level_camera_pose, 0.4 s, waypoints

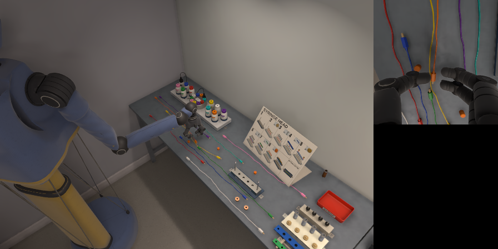R -85 1355 1257, 0 100 1, 91 -1 41, 19, tips 0 -22 159, 15 20 160, -15 20 160. Base. Camera 1402, -7 70 71, 99 10 0
R479839564500600501591499541019t500500500i500500500m500500500 B500500500

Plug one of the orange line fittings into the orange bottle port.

R478843563500600500592500539019
